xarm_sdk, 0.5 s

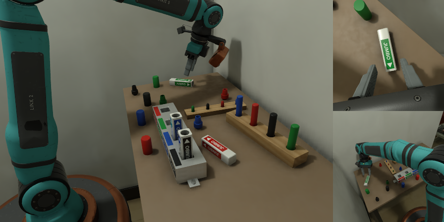R 669 144 71, -24 24 -94, 72 70 -1, 46. Camera 266 -667 402, 29 82 -49, 92 -38 -9
arm.set_servo_cartesian([669.3, 143.7, 70.8, -179.6, -19.9, 134.1])
arm.set_gripper_position(353)

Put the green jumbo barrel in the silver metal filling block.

arm.set_servo_cartesian([670.3, 143.6, 33.7, -179.8, -19.9, 134.0])
